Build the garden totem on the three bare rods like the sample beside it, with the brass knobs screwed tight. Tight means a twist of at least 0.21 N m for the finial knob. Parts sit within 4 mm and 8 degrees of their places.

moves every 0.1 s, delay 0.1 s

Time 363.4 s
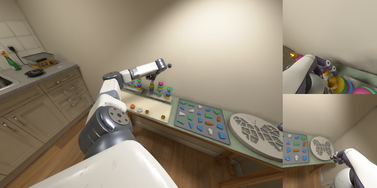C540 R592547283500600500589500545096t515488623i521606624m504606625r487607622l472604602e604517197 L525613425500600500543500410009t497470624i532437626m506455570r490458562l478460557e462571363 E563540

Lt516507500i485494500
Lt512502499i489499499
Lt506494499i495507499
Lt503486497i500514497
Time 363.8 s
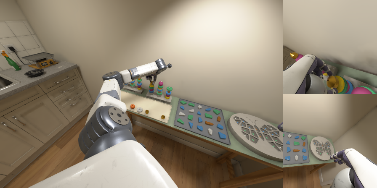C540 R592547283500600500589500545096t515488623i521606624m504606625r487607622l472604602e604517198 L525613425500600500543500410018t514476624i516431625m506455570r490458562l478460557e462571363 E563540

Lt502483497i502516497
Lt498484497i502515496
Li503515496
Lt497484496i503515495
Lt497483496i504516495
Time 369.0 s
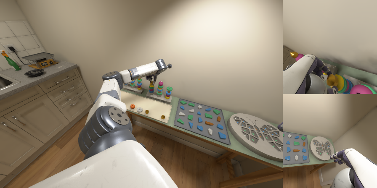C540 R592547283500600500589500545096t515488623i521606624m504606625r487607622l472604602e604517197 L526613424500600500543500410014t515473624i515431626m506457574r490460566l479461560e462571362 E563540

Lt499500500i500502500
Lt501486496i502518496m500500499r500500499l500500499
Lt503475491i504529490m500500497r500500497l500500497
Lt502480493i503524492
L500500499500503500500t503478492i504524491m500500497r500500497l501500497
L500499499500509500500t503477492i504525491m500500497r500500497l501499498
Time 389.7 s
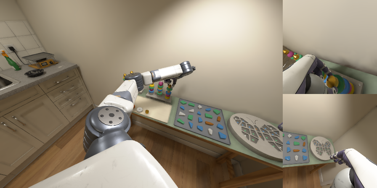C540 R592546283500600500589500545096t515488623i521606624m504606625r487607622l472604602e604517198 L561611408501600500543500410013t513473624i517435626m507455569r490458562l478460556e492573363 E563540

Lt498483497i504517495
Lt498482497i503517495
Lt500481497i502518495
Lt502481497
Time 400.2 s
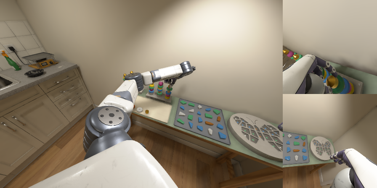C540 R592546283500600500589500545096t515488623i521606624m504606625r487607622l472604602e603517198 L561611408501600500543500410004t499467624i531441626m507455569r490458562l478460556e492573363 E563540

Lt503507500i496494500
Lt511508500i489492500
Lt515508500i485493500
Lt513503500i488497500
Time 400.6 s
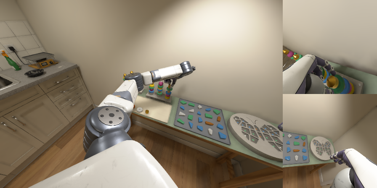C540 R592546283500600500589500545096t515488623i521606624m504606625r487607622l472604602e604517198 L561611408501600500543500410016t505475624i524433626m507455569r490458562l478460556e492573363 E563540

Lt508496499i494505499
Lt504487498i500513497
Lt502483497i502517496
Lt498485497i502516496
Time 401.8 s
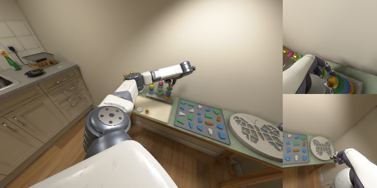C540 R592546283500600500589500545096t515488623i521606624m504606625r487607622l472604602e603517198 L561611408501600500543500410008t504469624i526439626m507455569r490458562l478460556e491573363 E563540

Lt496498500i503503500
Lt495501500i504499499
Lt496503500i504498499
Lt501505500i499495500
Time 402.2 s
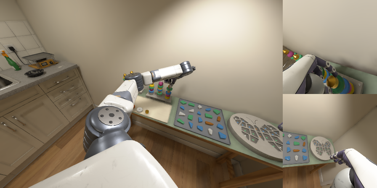C540 R592546283500600500589500545096t515488623i521606624m504606625r487607622l472604602e604517198 L561611408501600500543500410006t498468624i531440626m507455569r490458562l478460556e492573363 E563540

Lt508508500i492493500
Lt514508500i486492500
Lt515506500i486495500
Lt510499499i492501499
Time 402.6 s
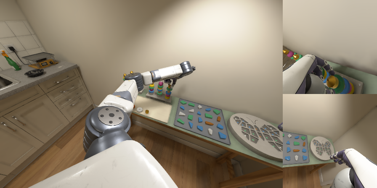C540 R592546283500600500589500545096t515488623i521606624m504606625r487607622l472604602e604517198 L561611408501600500543500410018t508476624i521432626m507455569r490458562l478460556e491573363 E563540

Lt505490498i497510498
Lt502484497i501516497
Lt498485497i502517496
Lt498485497i503516496
Lt498485496
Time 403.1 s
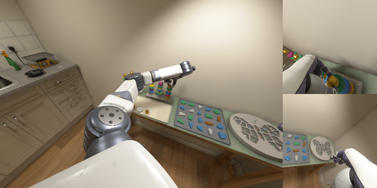C540 R592546283500600500589500545096t515488623i521606624m504606625r487607622l472604602e604517198 L561611408501600500543500410014t514474624i515435626m507455569r490458562l478460556e492573363 E563540

Lt498484496i504516495
Lt497483496i504517495
Lt497482497i504518495
Lt499481497i503518495
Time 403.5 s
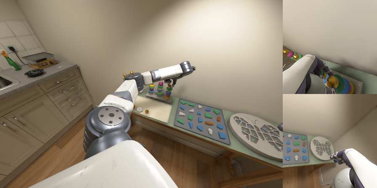C540 R592546283500600500589500545096t515488623i521606624m504606625r487607622l472604602e604517198 L561611408501600500543500410013t510473624i520435626m507455569r490458562l478460556e492573363 E563540

Lt501481497i501518495
Li498517495
Lt497498500i502503499
Lt496501500i503500499
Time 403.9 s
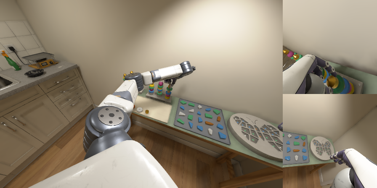C540 R592546283500600500589500545096t515488623i521606624m504606625r487607622l472604602e604517198 L561611408501600500543500410005t502467624i528440626m507455569r490458562l478460556e492573363 E563540

Lt495502500i504499499
Lt499503500i502497500
Lt505507500i495494500
Lt512508500i488492500
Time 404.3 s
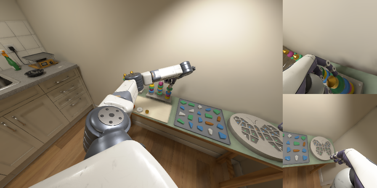C540 R592546283500600500589500545096t515488623i521606624m504606625r487607622l472604602e604517197 L561611408501600500543500410008t497470624i532439625m507455569r490458562l478460556e492573363 E563540

Lt515507500i485494500
Lt512502500i489499500
Lt507494499i495507499
Lt503486497i500514497
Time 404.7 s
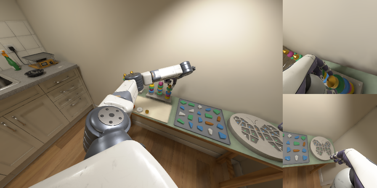C540 R592546283500600500589500545096t515488623i521606624m504606625r487607622l472604602e604517198 L561611408501600500543500410019t513477624i517431625m507455569r490458562l478460556e491573363 E563540

Lt502483497i502517497
Lt498485497i502516496
Li503516496
Lt497484496i504516495
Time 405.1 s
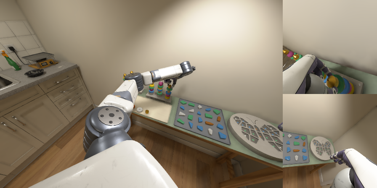C540 R592546283500600500589500545096t515488623i521606624m504606625r487607622l472604602e604517198 L561611408501600500543500410013t514473624i515435626m507455569r490458562l478460556e491573363 E563540

Li505517495
Lt497482496
Lt498482497i502518495
Lt500481497i501518494
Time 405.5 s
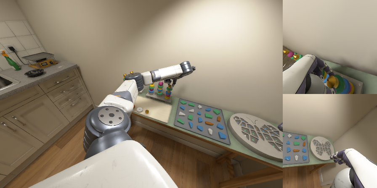C540 R592546283500600500589500545096t515488623i521606624m504606625r487607622l472604602e604517198 L561611408501600500543500410012t509472624i522436626m507455569r490458562l478460556e492573363 E563540

Lt501481497
Li498517494
Lt496499500i503502500
Lt496502500i505500500
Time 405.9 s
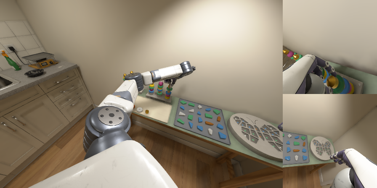C540 R592546283500600500589500545096t515488623i521606624m504606625r487607622l472604602e604517198 L561611408501600500543500410005t501467624i528440626m507455569r490458562l478460556e492573363 E563540

Lt497504500i503498500
Lt502506500i498495499
Lt510508500i491492500
Lt515508500i486492500
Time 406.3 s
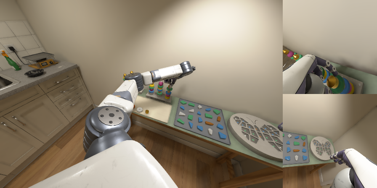C540 R592546283500600500589500545096t515488623i521606624m504606625r487607622l472604602e604517198 L561611408501600500543500410009t498471624i531438625m507455569r490458562l478460556e492573363 E563540

Lt514504500i487496500
Lt508498499i492504499
Lt504489498i498512498
Lt502484497i501516497
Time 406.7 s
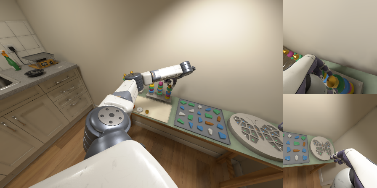C540 R592546283500600500589500545096t515488623i521606624m504606625r487607622l472604602e604517198 L561611408501600500543500410018t514477624i516432625m507455569r490458562l478460556e491573363 E563540

Lt498485497i502516496
Li503516496
L500501500t497485496i504516495
Lt497484496i504516495
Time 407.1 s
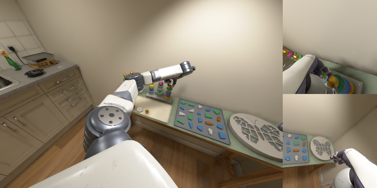C540 R592546283500600500589500545096t515488623i521606624m504606625r487607622l472604602e603517198 L561611408501600500543500410013t513473624i516435626m507455569r490458562l478460556e491573363 E563540

Lt497483497i504517495
Lt498482497i503517495
Lt499481497i502518495
Lt501481497i500518495
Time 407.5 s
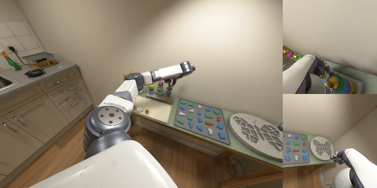C540 R592546283500600500589500545096t515488623i521606624m504606625r487607622l472604602e604517198 L561611408501600500543500410010t506471624i523437626m507455569r490458562l478460556e492573363 E563540

Li499518495
Lt497498500i504503499
Lt496501500i504500499
Lt496503500i504498499
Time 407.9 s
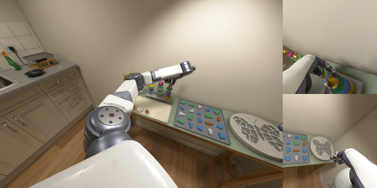C540 R592546283500600500589500545096t515488623i521606624m504606625r487607622l472604602e604517198 L561611408501600500543499410005t500468624i530441626m507455569r490458562l478460556e492573363 E563540

Lt500504500i500496500
Lt507507500i494493500
Lt513508500i487492500
Lt515507500i485494500
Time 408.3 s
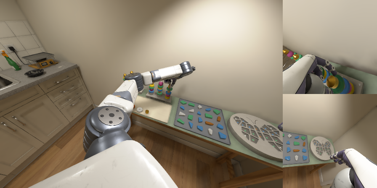C540 R592546283500600500589500545096t515488623i521606624m504606625r487607622l472604602e604517198 L561612408500600500543500410013t502473624i528435625m507455569r490458562l478460556e491573363 E563540

Lt510501500i490500500
Lt505492499i496509499
Lt502485497i500516497
Lt502484496i502516496
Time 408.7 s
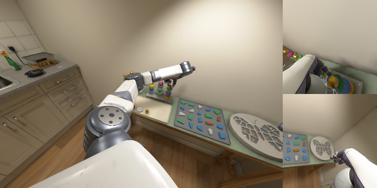C540 R592546283500600500589500545096t515488623i521606624m504606625r487607622l472604602e604517197 L561612408501600500543500410015t515474624i515435625m507455569r490458562l478460556e491573363 E563540

Lt498485497i503516496
hold
Lt497484496i504516495
Lt497483496i504516495
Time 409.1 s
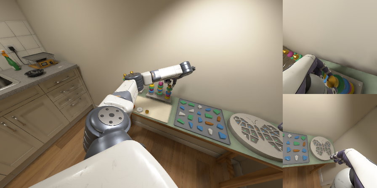C540 R592546283500600500589500545096t515488623i521606624m504606625r487607622l472604602e604517198 L561611408501600500543500410013t512473624i517436626m507455569r490458562l478460556e491573363 E563540

Lt498482497i504517495
Lt499482497i502517495
Lt501481497i501517495
Li499517495
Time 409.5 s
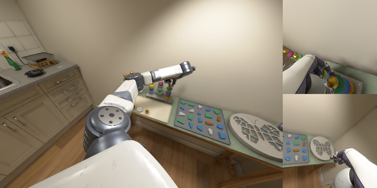C540 R592546283500600500589500545096t515488623i521606624m504606625r487607622l472604602e604517198 L561612408501600500543500410009t505470624i525438626m507455569r490458562l478460556e491573363 E563540

Lt504482497i498517495
Lt496500500i504501500
Lt495502500i505498499
Lt497504500i502496500
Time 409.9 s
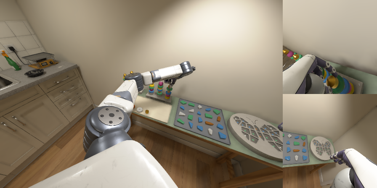C540 R592546283500600500589500545096t515488623i521606624m504606625r487607622l472604602e604517198 L561611408501600500543500410005t500468624i531441626m507455569r490458562l478460556e492573363 E563540

Lt503506500i496494500
Lt511508500i489492500
Lt515508500i485493500
Lt513504500i488497500
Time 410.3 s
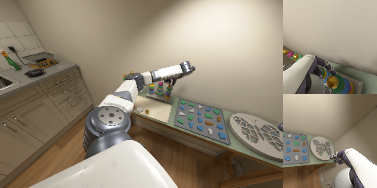C540 R592546283500600500589500545096t515488623i521606624m504606625r487607622l472604602e604517198 L561612408501600500543500410015t505475624i524433626m507455569r490458562l478460556e491573363 E563540

Lt508496499i494505499
Lt503487498i499513498
Lt502483496i502517496
Lt498485497i502516496
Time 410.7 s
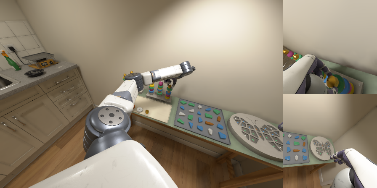C540 R592546283500600500589500545096t515488623i521606624m504606625r487607622l472604602e604517198 L561612408501600500543500410014t515474624i515435626m507455569r490458562l478460556e491573363 E563540

Li503516495
Lt497484496i504516495
Lt497483496
Lt498483496i504517495
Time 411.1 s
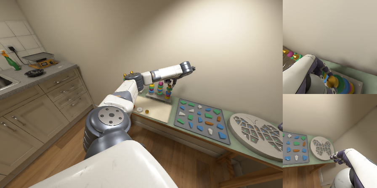C540 R592546283500600500589500545096t515488623i521606624m504606625r487607622l472604602e603517197 L561612408501600500543500410013t511473624i518436626m507455569r490458562l478460556e491573363 E563540

Lt499482497i503517495
Lt500481497i502518495
hold
Lt503482498i497517495
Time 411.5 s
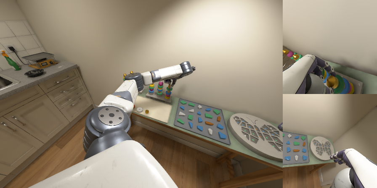C540 R592546283500600500589500545096t515488623i521606624m504606625r487607622l472604602e604517198 L561612408501600500543500410007t504469624i527439626m507455569r490458562l478460556e491573363 E563540

Lt497498500i503502500
Lt495501500i505499500
Lt496503500
Lt500505500i499496500
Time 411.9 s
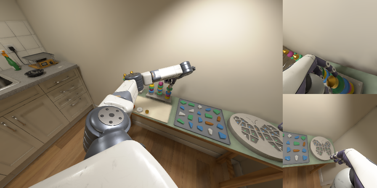C540 R592546283500600500589500545096t515488623i521606624m504606625r487607622l472604602e604517198 L561611408501600500543500410006t498469624i531440626m507455569r490458562l478460556e492573363 E563540

Lt508508500i492493500
Lt514508500i486492500
Lt515506500i486494500
Lt510499499i491501499
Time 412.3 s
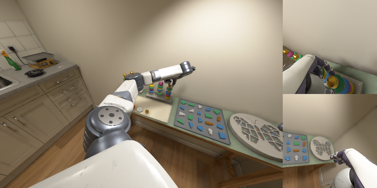C540 R592546283500600500589500545096t515488623i521606624m504606625r487607622l472604602e604517198 L561612408501600500543500410018t508477625i521432626m507455569r490458562l478460556e491573363 E563540

Lt505490498i497510498
Lt502484497i501517496
Lt498484497i502517496
Li503516496
Lt498485496i504516495
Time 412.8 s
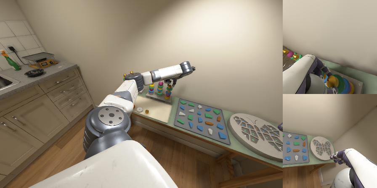C540 R592546283500600500589500545096t515488623i521606624m504606625r487607622l472604602e604517198 L561612408501600500543500410014t514474624i515435626m507455569r490458562l478460556e491573363 E563540

Lt497484496i504516495
Lt497483496i504517495
Lt498482497i504517495
Lt499481497i503518495
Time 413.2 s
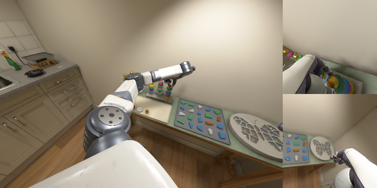C540 R592546283500600500589500545096t515488623i521606624m504606625r487607622l472604602e604517197 L561611408501600500543500410013t510473624i519436626m507455569r490458562l478460556e491573363 E563540

Lt501481497i501518495
Li498517495
Lt497498500i502503499
Lt497501500i503500499
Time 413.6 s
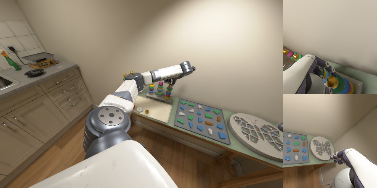C540 R592546283500600500589500545096t515488623i521606624m504606625r487607622l472604602e604517198 L561611408501600500543500410005t501467624i529441626m507455569r490458562l478460556e492573363 E563540

Lt496502500i504498499
Lt499503500i501497500
Lt505507500i495493500
Lt512508500i488492500
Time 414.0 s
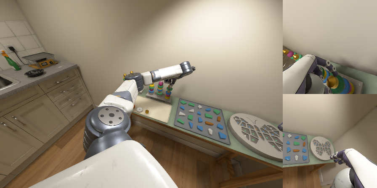C540 R592546283500600500589500545096t515488623i521606624m504606625r487607622l472604602e604517197 L561612408501600500543500410007t498469624i532439625m507455569r490458562l478460556e492573363 E563540

Lt515507500i485494500
Lt512502500i489499500
Lt507494499i495507499
Lt503486498i500514498
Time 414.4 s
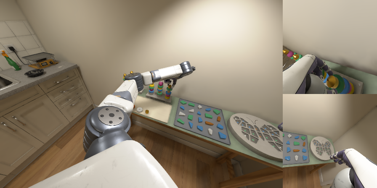C540 R592546283500600500589500545096t515488623i521606624m504606625r487607622l472604602e604517198 L561612408501600500543500410019t513477624i517431625m507455569r490458562l478460556e491573363 E563540

Lt502483497i502517497
Lt498485497i503516496
Lt497485496
Lt496484496i503516495
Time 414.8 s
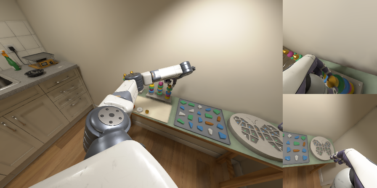C540 R592546283500600500589500545096t515488623i521606624m504606625r487607622l472604602e604517198 L561611408501600500543500410013t515474624i516435626m507455569r490458562l478460556e491573363 E563540

Lt497483496i503516495
Lt498482496i504517494
Lt498482497i503517495
Lt500481497i502518495
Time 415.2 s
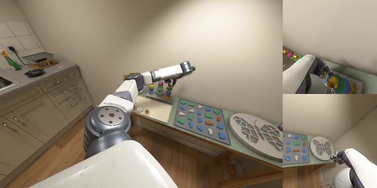C540 R592546283500600500589500545096t515488623i521606624m504606625r487607622l472604602e603517198 L561611408501600500543500410011t509472624i521436626m507455569r490458562l478460556e491573363 E563540

hold
Lt503482497i497517494
Lt496499500i502501500
Lt495502500i504499500
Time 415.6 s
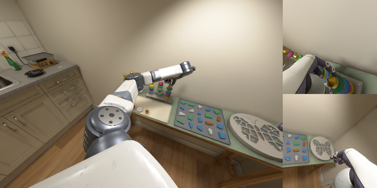C540 R592546283500600500589500545096t515488623i521606624m504606625r487607622l472604602e603517198 L561611408501600500543500410005t502468624i529441626m507455569r490458562l478460556e491573363 E563540

Lt497503500i503498500
Lt502506500i498495500
Lt510508500i491492500
Lt515508500i486492500
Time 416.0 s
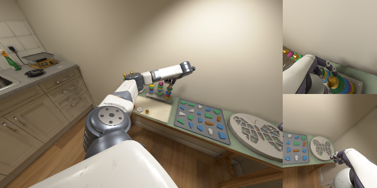C540 R592546283500600500589500545096t515488623i521606624m504606625r487607622l472604602e604517197 L561612408501600500543500410009t498470624i531438626m507455569r490458562l478460556e492573363 E563540

Lt514504500i487496500
Lt508498499i492503499
Lt504489498i498512497
Lt502484497i501517496
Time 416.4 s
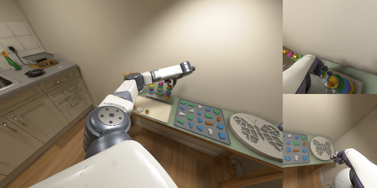C540 R592546283500600500589500545096t515488623i521606624m504606625r487607622l472604602e604517198 L561612408501600500543500410018t514476624i516432626m507455569r490458562l478460556e491573363 E563540

Lt498485497i502516496
Lt498485497i503516496
Lt498485496i504516495
Lt497484496i504516495
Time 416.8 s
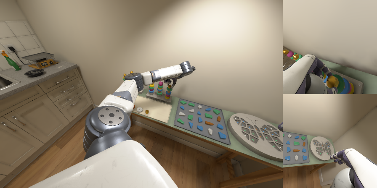C540 R592546283500600500589500545096t515488623i521606624m504606625r487607622l472604602e603517197 L561612408501600500543500410013t513473624i516435626m507455569r490458562l478460556e491573363 E563540

Lt498483496i504517495
Lt498482497i503517495
Lt499481497i502518495
Lt501481497i501518495
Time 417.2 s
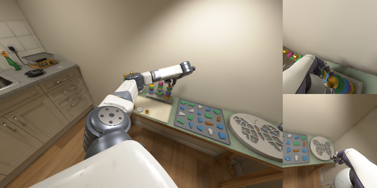C540 R592546283500600500589500545096t515488623i521606624m504606625r487607622l472604602e603517197 L561611408501600500543500410010t506471624i523437626m507455569r490458562l478460556e491573363 E563540

hold
Lt497498500i503503499
Lt496501500i503499499
Lt496502501i504498500
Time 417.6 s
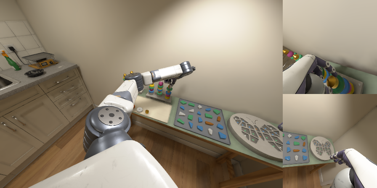C540 R592546283500600500589500545096t515488623i521606624m504606625r487607622l472604602e604517198 L561611408501600500543500410005t500468624i530441626m507455569r490458562l478460556e492573363 E563540

Lt499504500i500496500
Lt507507500i494493500
Lt514508500i487492500
Lt515507500i485494500
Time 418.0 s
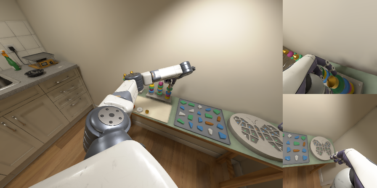C540 R592546283500600500589500545096t515488623i521606624m504606625r487607622l472604602e604517198 L561612408501600500543500410013t502473625i528435625m507455569r490458562l478460556e491573363 E563540

Lt510501499i490500500
Lt505492498i496509498
Lt503485497i501516497
Lt502484497i502516496
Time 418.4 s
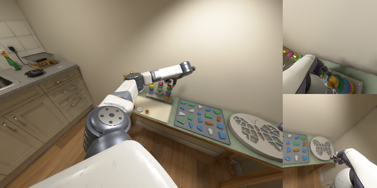C540 R592546283500600500589500545096t515488623i521606624m504606625r487607622l472604602e604517198 L561612408501600500543500410015t515474624i515434625m507455569r490458562l478460556e491573363 E563540

Lt498485497i502516496
Li503516496
Lt497484496i504516495
Lt497483496i505517495
Lt498482497
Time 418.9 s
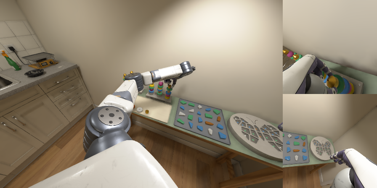C540 R592546283500600500589500545096t515488623i521606624m504606625r487607622l472604602e604517198 L561611408501600500543500410013t512473624i518436626m507455569r490458562l478460556e491573363 E563540

Lt499481497i502517495
Li501518495
Lt502482497
Lt504483497i497517494
